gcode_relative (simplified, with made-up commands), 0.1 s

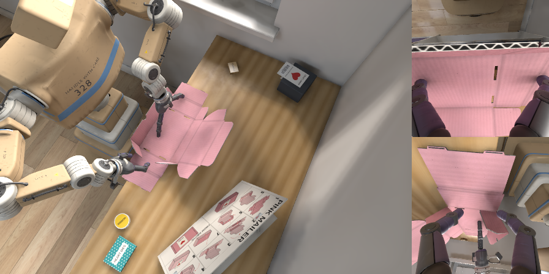R 383 -191 50, 9 52 -85, -100 2 -9, 63, tips 0 -40 146, 0 39 147. L 393 47 -4, 20 -1 -98, 1 100 -1, 126, tips 0 102 126, 0 -102 129. Base. Camera 755 -367 1152, -15 32 -93, 89 45 1

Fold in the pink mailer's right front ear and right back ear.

T1 G91 G1 X-3.5 Y-0.8 Z-1.9 A-0.5 B-1.2 C-0.5 S58.9
T1 M100 (thumb) 0.0 10.7 0.0
T1 M100 (index) 0.0 1.1 0.0
T2 M100 (index) 0.0 -1.9 -0.2
